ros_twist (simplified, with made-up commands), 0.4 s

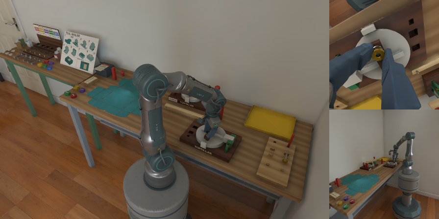R 339 -87 109, 10 14 -98, 56 81 17, 24. Base. Camera -508 -497 987, 60 50 -62, 63 -78 -2

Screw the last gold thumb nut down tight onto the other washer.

twist: {linear: {x: 0.012, y: -0.020, z: 0.000}, angular: {x: 0.02, y: 0.00, z: -1.80}}
gripper: {position: 0.000}
cmd_vel: {linear: {x: 0.000, y: 0.000}, angular: {z: 0.000}}
